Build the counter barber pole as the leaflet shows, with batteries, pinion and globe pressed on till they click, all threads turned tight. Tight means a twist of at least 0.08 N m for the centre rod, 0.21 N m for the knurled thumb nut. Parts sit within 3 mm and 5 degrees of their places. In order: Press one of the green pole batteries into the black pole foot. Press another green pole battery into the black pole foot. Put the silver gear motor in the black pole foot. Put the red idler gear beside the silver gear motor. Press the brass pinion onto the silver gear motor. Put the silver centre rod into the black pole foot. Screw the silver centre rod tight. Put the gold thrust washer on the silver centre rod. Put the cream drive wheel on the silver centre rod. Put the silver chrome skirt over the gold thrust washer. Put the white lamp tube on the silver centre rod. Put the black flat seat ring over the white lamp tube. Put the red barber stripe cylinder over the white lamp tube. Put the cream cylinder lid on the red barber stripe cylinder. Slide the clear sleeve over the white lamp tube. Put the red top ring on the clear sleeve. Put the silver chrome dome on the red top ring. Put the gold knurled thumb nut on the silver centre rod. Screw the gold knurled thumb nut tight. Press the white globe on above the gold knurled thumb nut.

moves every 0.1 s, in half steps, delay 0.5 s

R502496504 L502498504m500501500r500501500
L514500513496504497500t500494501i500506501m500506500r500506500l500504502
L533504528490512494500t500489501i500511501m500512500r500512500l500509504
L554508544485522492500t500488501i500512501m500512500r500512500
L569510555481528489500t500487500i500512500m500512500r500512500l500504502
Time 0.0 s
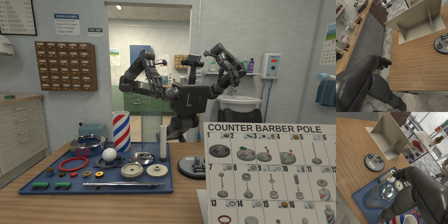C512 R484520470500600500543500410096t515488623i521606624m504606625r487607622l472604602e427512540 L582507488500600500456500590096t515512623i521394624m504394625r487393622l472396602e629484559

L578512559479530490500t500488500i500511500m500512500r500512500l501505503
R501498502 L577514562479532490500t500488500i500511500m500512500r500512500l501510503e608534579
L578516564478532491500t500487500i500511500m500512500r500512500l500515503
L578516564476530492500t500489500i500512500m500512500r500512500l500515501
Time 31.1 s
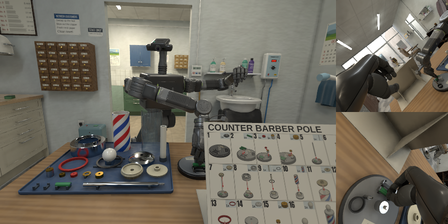C512 R533583403482598513505514401000t515541624i517551625m507543570r490541561l479539556e466512443 L596504484475571434536570562016t515469624i521438625m504438626r488438622l472435609e616512602

R496498502t502512496i502487495m500500498r499501498
Rt501507497i501492497m500500499r500500499
Rt501507498m500500501
Rt502508498i502490497r500500501
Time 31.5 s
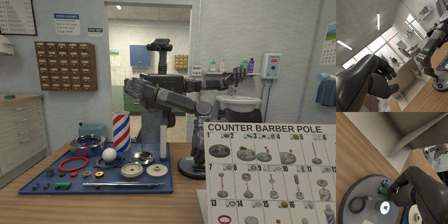C512 R533584403483598513504514401000t514541624i517551626m507544567r490541560l478540554e466513443 L596504484475571434536570562016t515469624i521438625m504438626r488438622l472435609e616512602

Rt502510497i502489496
Rt502511496m500500499
R497500504t501508497i501490497m500500499
R497498504t501500499i500499499m500499503r500500502l500500502
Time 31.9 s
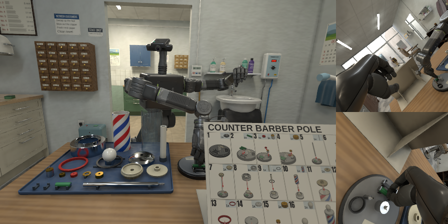C512 R533584403482597513505514401000t514540624i517551625m507544566r490542559l478540553e466512443 L596505484475571435536570562016t515469624i521438625m504438626r488438622l472435609e616513602

R497496504t501491500i499512501m500499507r500501504l500499503
R496494502t500489500i498514500m500499507r500498506
R496492502i498516499m500500505r500498504l500500502
R497490499t500494500r500498503l501500502
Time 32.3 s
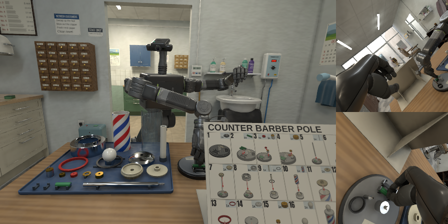C512 R533583403482598513505514401000t514541624i517551626m507544566r490542559l478540553e466512443 L596504484475571434536570562016t515469624i521438625m504438626r488438622l472435609e616512602

R496480502t500500501i500500499
R494462501t500495501i500501501r500500501l500500502
R473458496497500499500t500496501l500500502
R443468489494500496500i500502500
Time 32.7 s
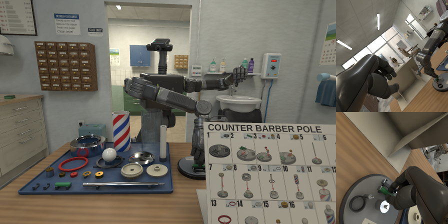C512 R532583403482597513504514401006t515532624i515564625m507543574r490540565l478540557e465512443 L596504484475571434536570562016t515469624i521438625m504438626r488438622l472435609e616512602

R409486481491500496500
R390494478490500494500
R383496477490500494500
R381498478490500494500
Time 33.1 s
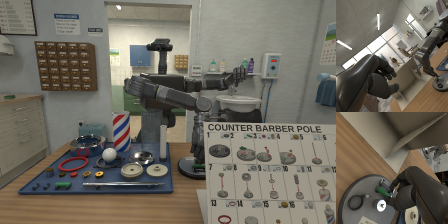C512 R530577403482598512505513401012t515528625i515566626m507543575r490540566l478540559e463509443 L596504484475571434536570562016t515469624i521438625m504438626r488438622l472435609e616512602

R383498479490500494500
R383498479490500494500
R383498477490500494500
R380498476490500494500
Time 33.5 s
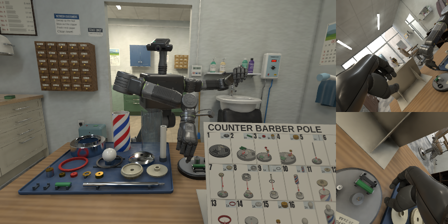C512 R510576399486599506505506400013t515527625i515566625m507543575r490540566l478540560e443506440 L596504484475571434536570562016t515469624i521438625m504438626r488438622l472435609e616512602

R381500478490500494500
R383500477490500494500
R383500477490500494500
R383498477487500493500e400508556
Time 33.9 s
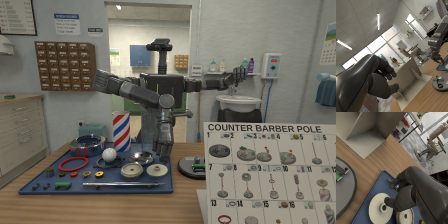C512 R491576395490599500505500400013t515527625i515566625m507543575r490540566l478540560e421505442 L596504484475571434536570562016t515469624i521438625m504438626r488438622l472435609e616512602

R383498479487498493500
R383498477488498495500
R383500477490498494500
R383500477490500494500
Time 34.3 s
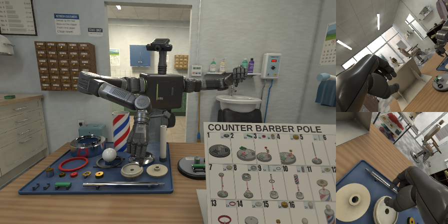C512 R466576390494600492505492400013t515527625i515566625m507543575r490540566l478540560e400508450 L596504484475571434536570562016t515469624i521438625m504438626r488438622l472435609e616512602

R383500477490500494500
R384500476488500495500
R384500476488498495500
R387498477487498493500
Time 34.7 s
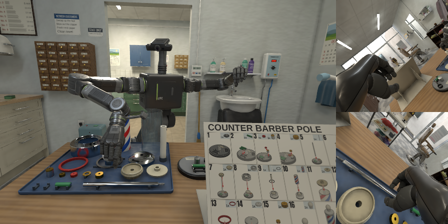C512 R447576386498599485506485401013t515527625i515566625m507543575r490540566l478540560e384510462 L596504484475571434536570562016t515469624i521438625m504438626r488438622l472435609e616512602

R398498481490498494500
R415500483493500495500
R444498488495500498500
R474498493
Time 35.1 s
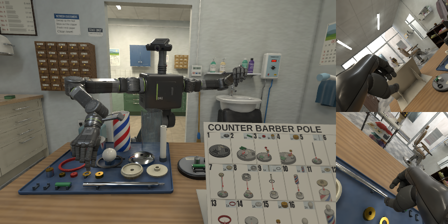C512 R422576381502597478506477403013t515527625i515566625m507543575r490540566l478540560e373514474 L596504484475571434536570562016t515469624i521438625m504438626r488438622l472435609e616512602

hold
R500500500500500500500
hold
hold
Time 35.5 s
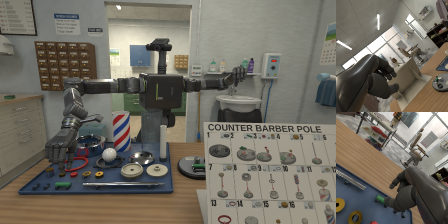C512 R408576378505596473506473404013t515527625i515566625m507543575r490540566l478540560e369515481 L595504484475571434536570562016t515469624i521438625m504438626r488438622l472435609e616512602

R503498501
hold
R504510500
R505532497500504500500
R505550497500506500500
R504554495500506500500
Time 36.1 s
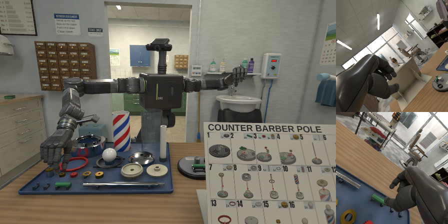C512 R407576378505596473506472404013t515527625i515566625m507543575r490540566l478540560e368515482 L596504484475571434536570562016t515469624i521438625m504438626r488438622l472435609e616512602

R503548496500504500500
R504538498
R503526501
hold
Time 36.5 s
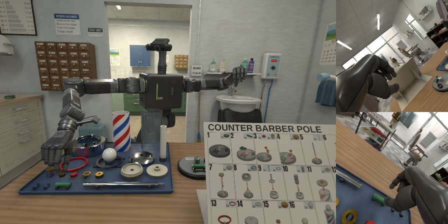C512 R408580378505596473504472404013t515527625i515566625m507543575r490540566l478540560e370515480 L596504484475571434536570562016t515469624i521438625m504438626r488438622l472435609e616512602

hold
Rt500500499
Rt500507499i500496500
Rt500506500
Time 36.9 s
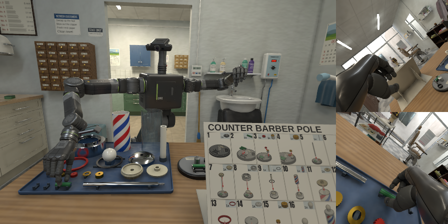C512 R408589377504596473502473404013t515527625i515566625m507543575r490540566l478540560e372516476 L596504484475571434536570562016t515469624i521438625m504438626r488438622l472435609e616512602

Rt500504500i500496500
Rt500503500i500495500
Rt500504500
Ri501495500
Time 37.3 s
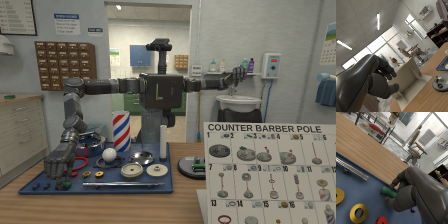C512 R408590377504596473502473404011t515529624i515566625m507543575r490540566l478540560e372516476 L596504484475571434536570562016t515469624i521438625m504438626r488438622l472435609e616512602

Rt500502499i500497499
Rt501508497i502490497m500500498r500500498l501500499
Rt502514495i503485494m500500497r500500497l501500497
Rt502516494i503483493m500500497
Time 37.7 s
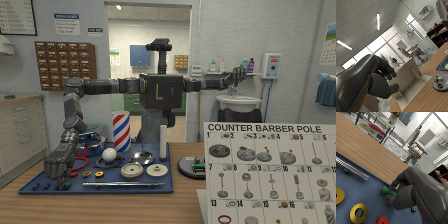C512 R409590377504596473502472404003t515534625i515561626m507543575r490540566l478540560e372516476 L596504484475571434536570562016t515469624i521438625m504438626r488438622l472435609e616512602

Rt501516494m500500497r500500497
Rm500500497r500500497l500500498
Ri503484494m500500497l500500498
Rm500500497r500500497l500500498
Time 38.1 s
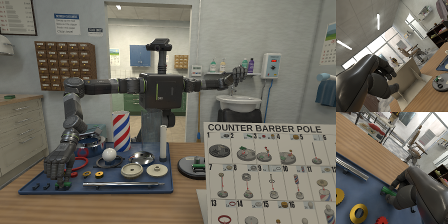C512 R408590377504596473502472404001t515535624i516559625m507544572r490540564l479540558e372516476 L596504484475571434536570562016t515469624i521438625m504438626r488438622l472435609e616512602

Rt502516495m500500497r500500497l500501498
hold
Rm500500497r500501498l500501498
hold
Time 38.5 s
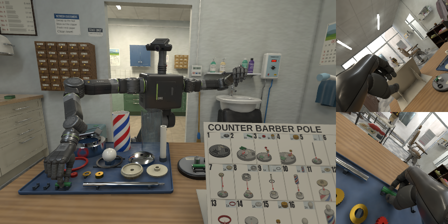C512 R409590377504596473502472404001t515536624i516559625m507544569r490540561l479540555e372516476 L596504484475571434536570562016t515469624i521438625m504438626r488438622l472435609e616512602

R503498501m500500497r500501498l500501498
hold
hold
R504480500m500501499r500502499
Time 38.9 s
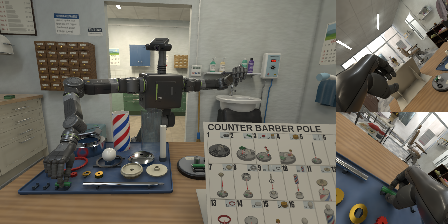C512 R409590377504596473502472404001t515536624i517559625m507544565r490540558l478541552e372516476 L596504484475571434536570562016t515469624i521438625m504438626r488438622l472435609e616512602

R513462503
R539454505504500500500
R566462511510500502500
R595468514514500502500
R609472516519500502500e533484451
R616476517519500502500e545478443
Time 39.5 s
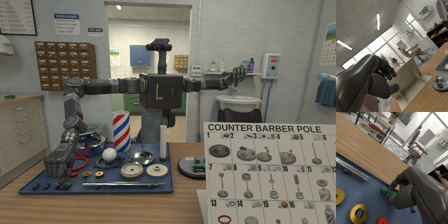C512 R409588377504596473502472404001t515536624i517559625m507544563r490542556l478542551e371516477 L596504484475571434536570562016t515469624i521438625m504438626r488438622l472435609e616512602

R619480517519500502500
R617486518518500500500
R617490518518498500500
R617496518518498500500
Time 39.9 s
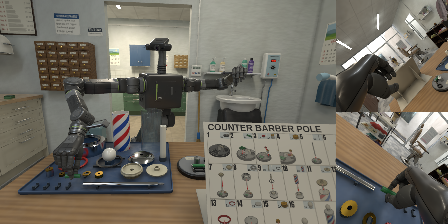C512 R422581379504598479502479402001t515536624i517559625m507545563r490543556l478542551e375514472 L596504484475571434536570562016t515469624i521438625m504438626r488438622l472435609e616512602

R618498520519498502500
R620498519518500500500e586478444
R617496518516500501500e594482447
R617496518516500501500t503516494r499501500e597488452
